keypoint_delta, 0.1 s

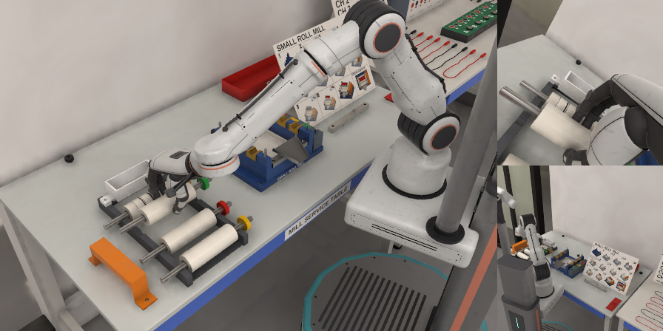R -208 876 947, -12 98 12, -70 -17 70, 43, tips 21 34 177, 33 98 178, 9 99 178, -14 60 80, -31 59 73. Base. Camera 1762, 0 63 78, 100 0 0

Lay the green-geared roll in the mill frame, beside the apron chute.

R505477506492497509512504489t503529492i498485496m500487495r500501499l500500500 B500500500
